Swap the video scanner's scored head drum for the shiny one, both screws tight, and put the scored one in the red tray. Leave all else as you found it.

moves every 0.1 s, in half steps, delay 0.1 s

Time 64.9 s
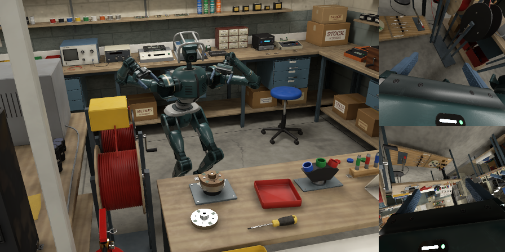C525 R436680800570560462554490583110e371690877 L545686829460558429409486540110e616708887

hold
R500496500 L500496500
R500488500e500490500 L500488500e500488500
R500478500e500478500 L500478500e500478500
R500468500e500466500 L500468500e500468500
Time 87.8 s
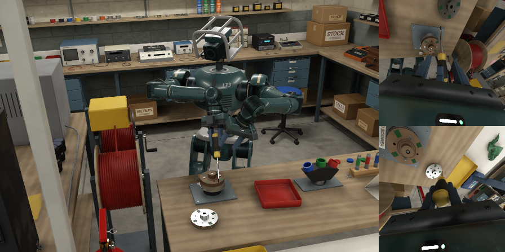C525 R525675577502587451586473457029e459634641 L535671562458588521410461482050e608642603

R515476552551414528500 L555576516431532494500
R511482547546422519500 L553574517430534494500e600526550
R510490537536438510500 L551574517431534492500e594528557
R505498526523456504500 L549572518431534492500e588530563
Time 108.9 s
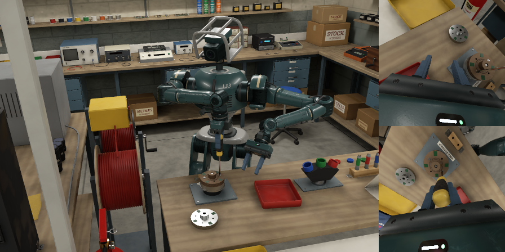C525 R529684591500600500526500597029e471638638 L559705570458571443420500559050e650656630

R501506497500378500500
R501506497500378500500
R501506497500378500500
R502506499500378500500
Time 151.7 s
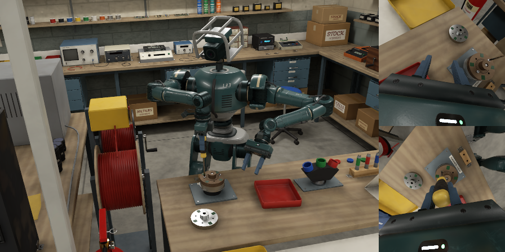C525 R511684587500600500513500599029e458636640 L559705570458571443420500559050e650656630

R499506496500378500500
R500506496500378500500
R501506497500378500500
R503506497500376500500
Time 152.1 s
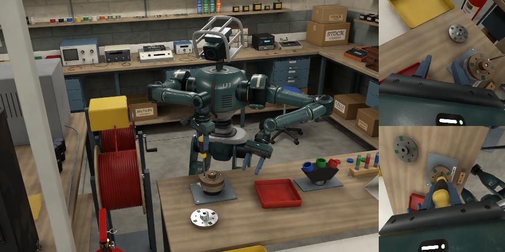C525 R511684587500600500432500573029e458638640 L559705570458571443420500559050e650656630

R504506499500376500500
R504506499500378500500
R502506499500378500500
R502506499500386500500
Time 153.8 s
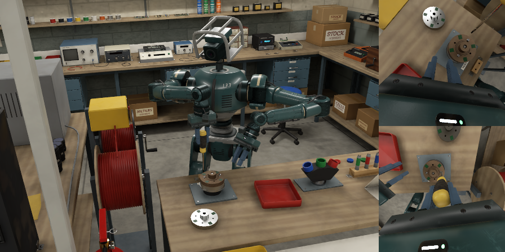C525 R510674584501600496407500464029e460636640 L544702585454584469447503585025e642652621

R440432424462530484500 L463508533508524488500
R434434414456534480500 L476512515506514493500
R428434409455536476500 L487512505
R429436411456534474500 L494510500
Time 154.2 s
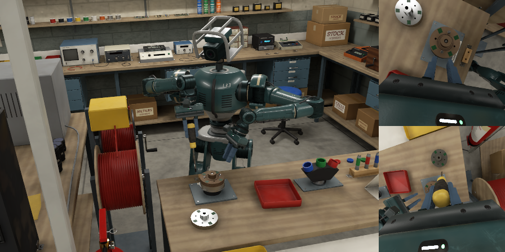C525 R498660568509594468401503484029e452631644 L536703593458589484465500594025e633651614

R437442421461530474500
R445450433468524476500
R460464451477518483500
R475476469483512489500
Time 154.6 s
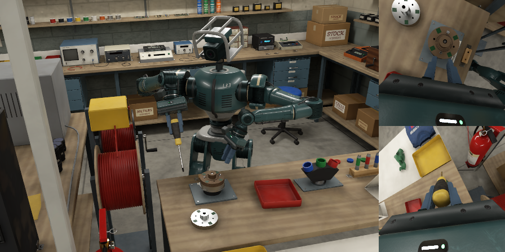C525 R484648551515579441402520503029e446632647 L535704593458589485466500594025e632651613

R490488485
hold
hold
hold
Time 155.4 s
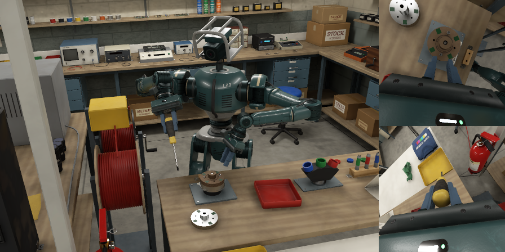C525 R481645547515574434403525506029e445632647 L533709592458590485466500594025e630653612

L475550490
L483536494
L490522495e489502493
L492514496
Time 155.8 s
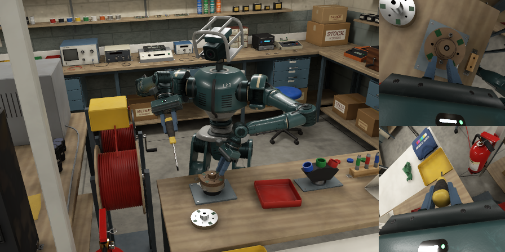C525 R481645547515574435403525506029e445632647 L528718590458590485466500594025e625657609

hold
hold
L500500500
L500500500500502500475
hold
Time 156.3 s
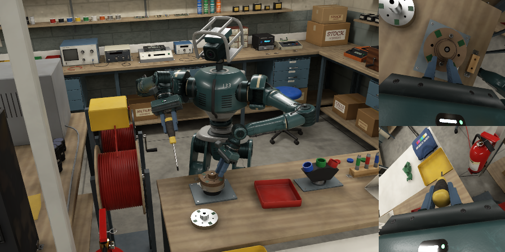C525 R481645547515574435403525506029e445632647 L528720589458589485466500594025e624657608

hold
hold
hold
hold
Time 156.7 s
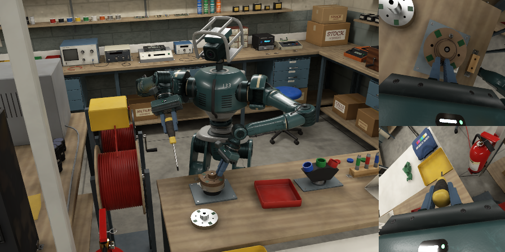C525 R481645547515574435403525506029e445632647 L528720589458590485467500594009e624657608

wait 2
L500498500
L500494500
L500488500
L501482502
L501472502
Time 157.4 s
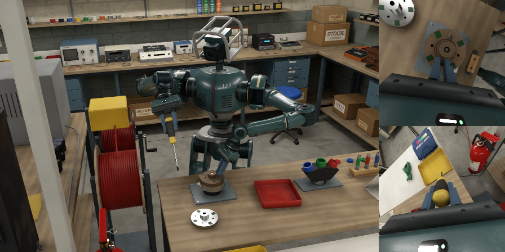C525 R481645547515574435403525506029e445632647 L527718589458589485467500594009e624657608

L499462498500498500500
L494456485500492500500
L488458468500482500500
L478470446500470500500
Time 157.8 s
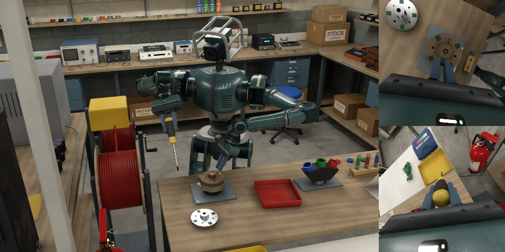C525 R481645547515574435403525506029e445632647 L527711588458589484464500593009e624654608

L468482425500458500500
L461504408500448500500e433496474
R500500500499500498500 L459522396498442501500e417502473
L459538396498440501500e410514476
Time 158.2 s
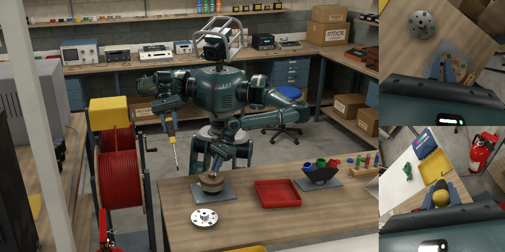C525 R481645547515574435403525506029e445632647 L521707573465590473439499579009e613652604

L461544401498444501500e408522483
L469546416498452501500
L476546434497462499500
L485540459497476499500
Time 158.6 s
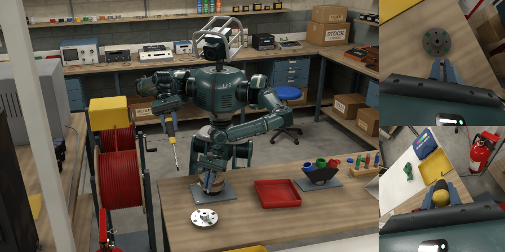C525 R481645547516574434404526506029e445632647 L513715553478590462413499549009e595656600

L492534478498488501500
L498524490
L501518497500498500500
hold
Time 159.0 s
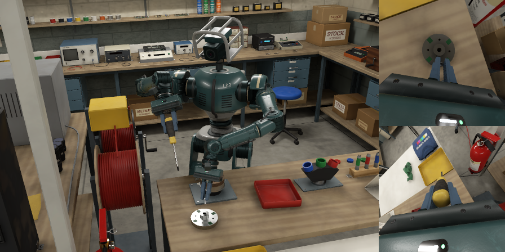C525 R481645547516574434404526506029e445632647 L511723547483589459408500538009e587660600

hold
hold
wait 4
L500508500
L501516497
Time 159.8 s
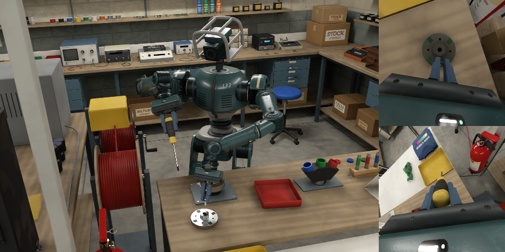C525 R481645547516574434404526506029e445632647 L511724547483589459407500538009e587660600

L503526497
L503530497
L501528497
L499522498
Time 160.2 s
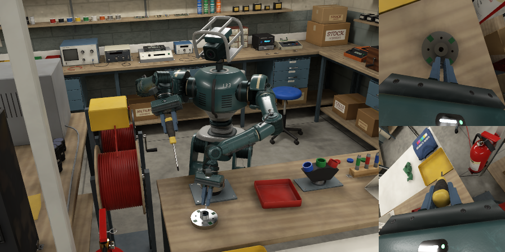C525 R481645547516574434404526506029e445632647 L511730546483589459407500538009e586663600

L500516500
L500512500
hold
L500502500
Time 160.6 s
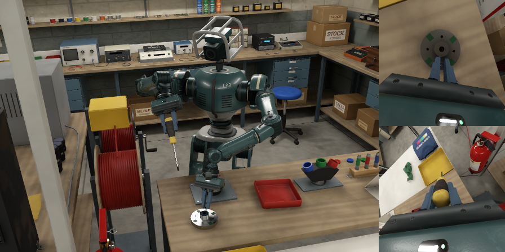C525 R481645547516574434404526506029e445632647 L511733546483589459407500538009e586665600

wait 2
L500502500
L500506500
L500510500
L501514502
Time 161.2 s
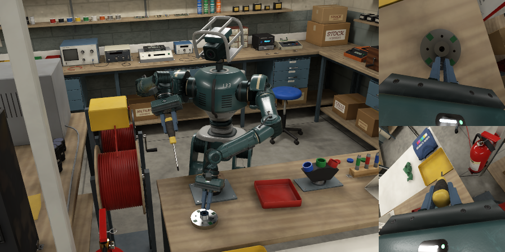C525 R481645547516574434404526506029e445632647 L511733546483589459407500538009e586665601

L501512502
L500510500
hold
hold
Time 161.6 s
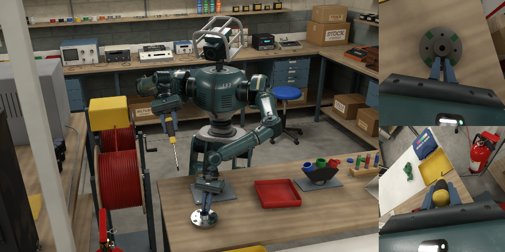C525 R481645547516574434404526506029e445632647 L511736546483589459407500538009e586667601

hold
L500500500500500500514
hold
hold
hold
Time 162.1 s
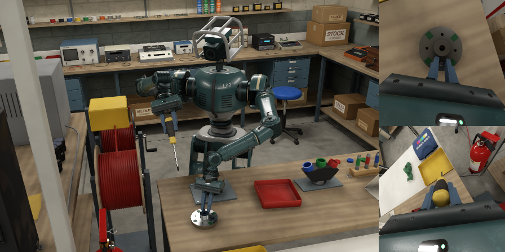C525 R481645547516574434404526506029e445632647 L511736546483589459407500538020e585667601

L500496500
L500490500
L502476499
L500460500
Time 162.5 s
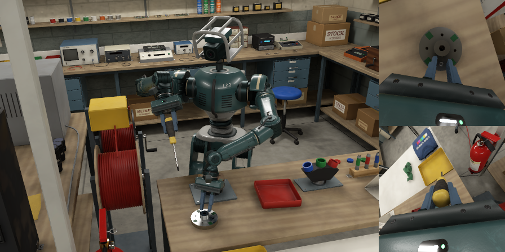C525 R481645547516574434404526506029e445632647 L511735546483589459407500538023e586666601

L500442504500502500500
L502426510500506500500
L505422526500516500500
L509424548500526500500e551456500
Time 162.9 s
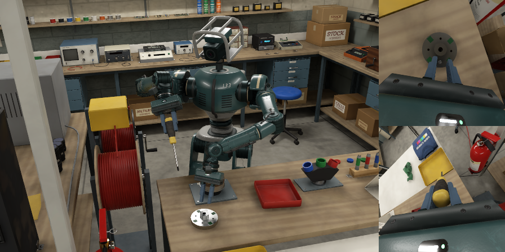C525 R481645547516574434404526506029e445632647 L512723547482589459408500540023e589661600

L514436572500540500500e565460503
L518448594500554500500
L521458607502562499500
L521462614502564499500
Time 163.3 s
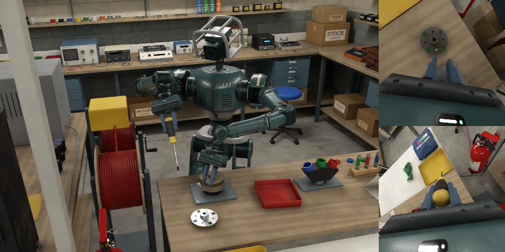C525 R481645547516574434404526506029e444632647 L515708564469589466427500568023e606652602

L518468606502558499500
L515478591502550499500
L507490566502538499500
L500502540502524499500
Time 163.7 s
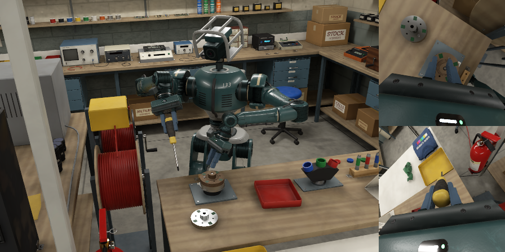C525 R481645547516574434404526506029e444632647 L518702583460589480455500589023e614651604

L496510518500512500500
L496510506
L496508501
hold
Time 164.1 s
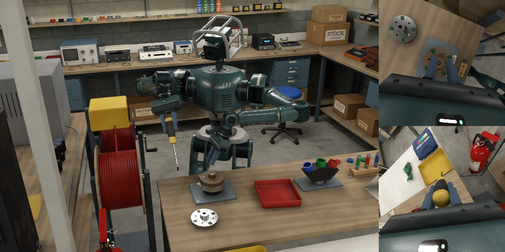C525 R481645547516574434404526506029e444632647 L518703588458589484466501594023e615652604

hold
hold
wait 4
L493516498e490500497
L485534495
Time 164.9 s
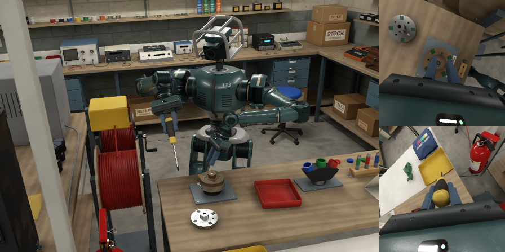C525 R481645547516574434404526506029e444632647 L517704588458589484466501594023e615652604

L476550492
L471558492
L474552493
L483538494
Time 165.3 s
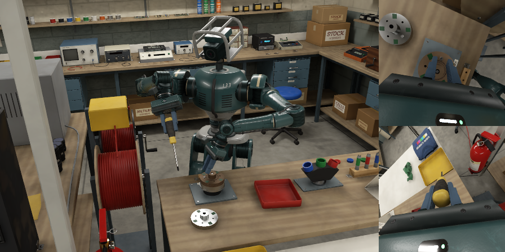C525 R481645547516574434404526506029e445632647 L512715587458589484466500594023e610655603

L490524495
L493516498
hold
hold
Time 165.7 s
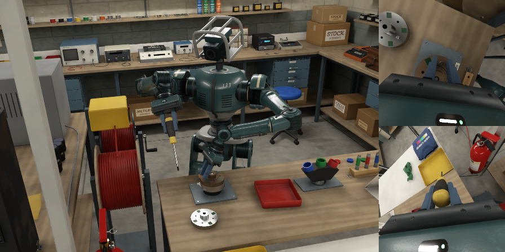C525 R481645547516574434404526506029e445632647 L510720586458589484466501594023e607659602

hold
L500500500500500500476
hold
L500500500
hold
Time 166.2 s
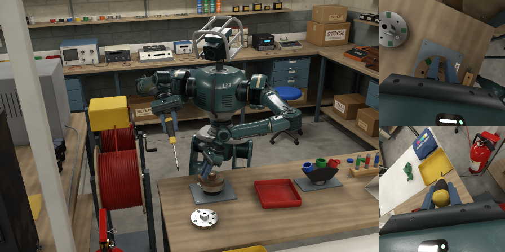C525 R481645547516574434404526506029e445632647 L510720586458589484466501594011e607659602

hold
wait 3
L500496500
L500492500
L500486500
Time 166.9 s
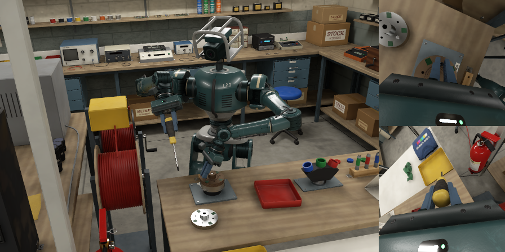C525 R481645547516574434404526506029e444632647 L510719586458589484466501594009e607659602

L500480500
L499468498
L499456492500498500500
L498452473500488500500
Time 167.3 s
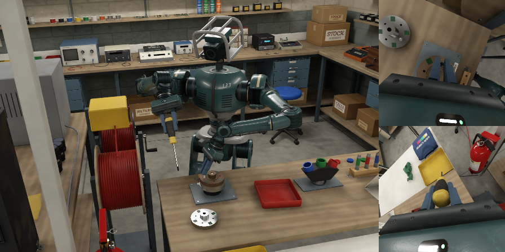C525 R481645547516574434404526506029e445632647 L510714586458589484466500594009e607657602

L498460449502478499500e489472498
L493474419500466500500
L493490394500456500500
L491510379498450501500
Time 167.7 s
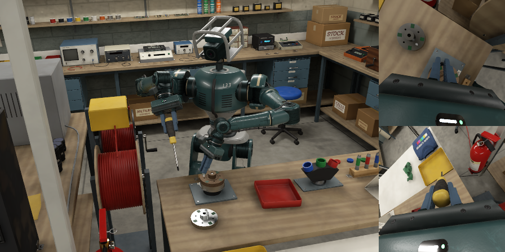C525 R481645547516574434404526506029e445632647 L509706572462590477449500586009e604652601

L492524371498446501500
L492536371498444501500
L494542374498446501500
L494546393498454501500
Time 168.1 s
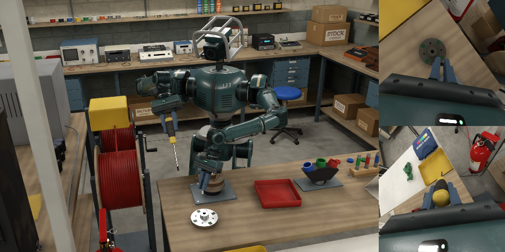C525 R481645547516574434404526506029e445632647 L508712546473590465420499559009e591655600

L496544414498464501500
L498540443497476499500
L499536468497486499500
L499528485
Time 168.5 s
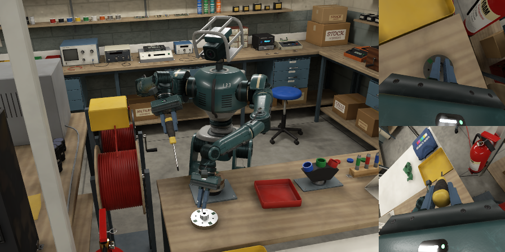C525 R481645547516574434404526506029e445632647 L507721530483590459408500539009e573661601

L500518496
L499508498
hold
hold
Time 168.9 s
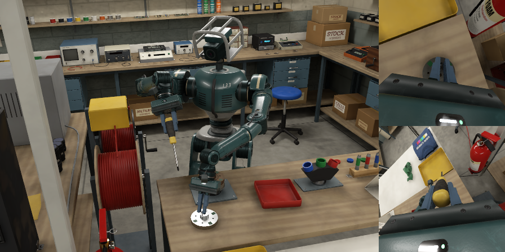C525 R481645547516574434404526506029e445632647 L507724528483589458407500538009e570663602

hold
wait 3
L501508502
L501516502
L501526502
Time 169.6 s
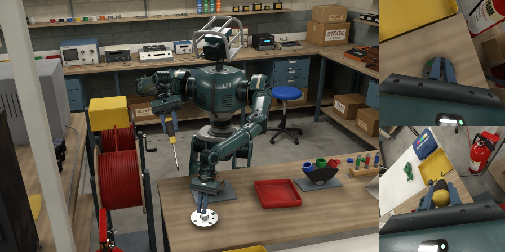C525 R481645547516574434404526506029e445632647 L507725529483589458407500538009e570663603

L500528500
L500526500
L500522500
L500516500
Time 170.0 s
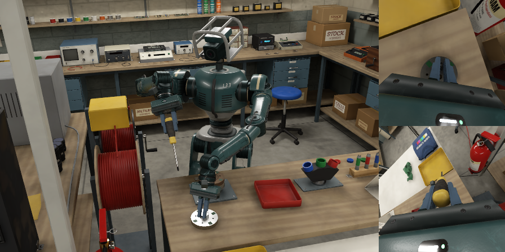C525 R481645547516574434404526506029e445632647 L507731529483589458407500538009e569666603

L500510500
L500506500
hold
hold
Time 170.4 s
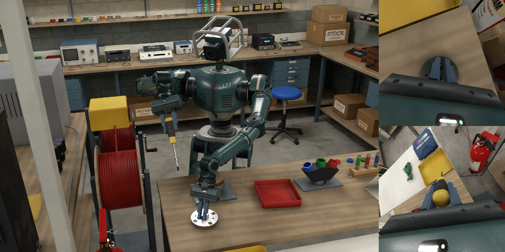C525 R481645547516574434404526506029e445632647 L507733529483589458407500538009e568668604

hold
L500502500
L500506500
L500510500
L500514500
L500512500
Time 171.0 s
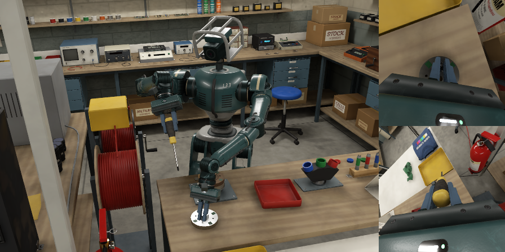C525 R481645547516574434404526506029e445632647 L507734529483589458407500538009e568668604

L500508500
L500504500
hold
hold
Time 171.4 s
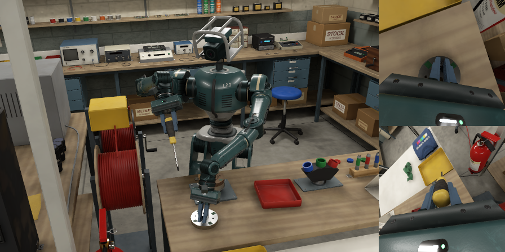C525 R481645547516574434404526506029e445632647 L507736529483589458407500538009e567670604

L500500500500500500514
hold
hold
hold
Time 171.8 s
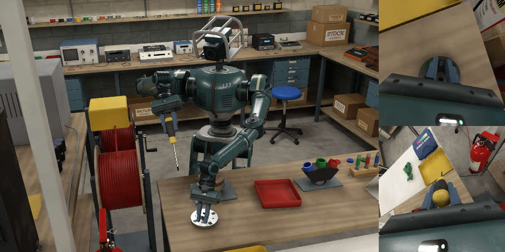C525 R481645547516574434404526506029e445632647 L507736529483589458407500538023e567670604

L500496500
L500490500
L500476500
L500458500
